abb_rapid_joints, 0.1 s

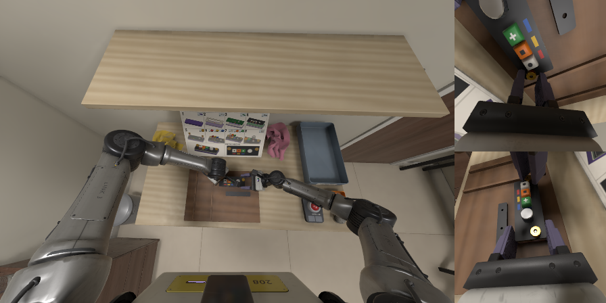R joints 27 41 -79 89 -59 27 -96, 356 -89 33, 3 86 -50, 100 -4 0, 52. L joints 69 15 -124 95 -119 56 -35, 378 42 48, 0 0 -100, -75 66 0, 22. Torso joints 489. Base. Head 0 69. Camera 216 0 833, 36 0 -93, 0 -100 0
T_ROB_R: MoveAbsJ [27.3,40.7,-78.6,88.9,-58.9,26.8,-96.3], vmax, fine, tool0;
T_ROB_R: g_MoveTo 51.8;
T_ROB_L: MoveAbsJ [68.5,14.7,-123.7,94.8,-119.1,55.7,-35.4], vmax, fine, tool0;
T_ROB_L: g_MoveTo 21.8;
Set_torso [489.5];
Set_base [0.0,0.0,0.0];
Set_head [-0.1,68.8];

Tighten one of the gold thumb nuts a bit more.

T_ROB_R: MoveAbsJ [27.3,40.8,-78.7,89.0,-59.0,26.8,-96.3], vmax, fine, tool0;
T_ROB_R: g_MoveTo 41.9;
T_ROB_L: MoveAbsJ [65.1,17.0,-119.1,95.7,-121.7,59.5,-15.6], vmax, fine, tool0;
Set_base [0.0,0.1,0.0];
Set_head [-0.2,68.8];
